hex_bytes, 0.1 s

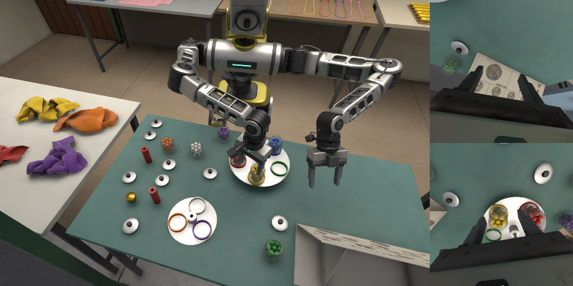R 112 686 482, 0 100 0, -74 0 67, 68. L 355 699 419, 6 87 -50, 99 0 11, 77. Base. Camera 832, -1 76 65, 100 2 0

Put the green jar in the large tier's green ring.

9098927F480080080062580B6FE8158008008004DF800800800
